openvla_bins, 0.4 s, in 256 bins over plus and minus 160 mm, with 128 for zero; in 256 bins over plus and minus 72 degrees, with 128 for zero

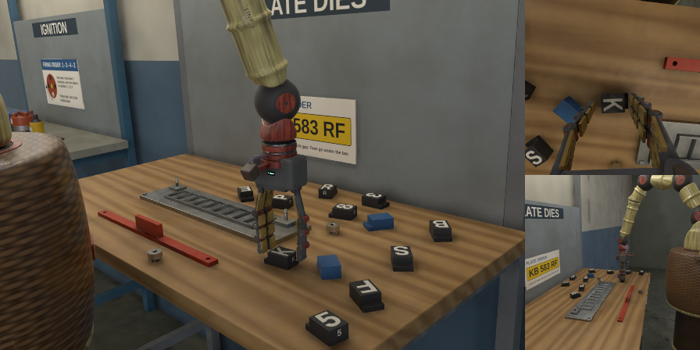R 40 135 1001, 5 96 27, -77 -13 62, 70. Base. Camera 440, -6 -96 -27

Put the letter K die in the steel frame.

128 131 129 128 128 128 112 128 128 128
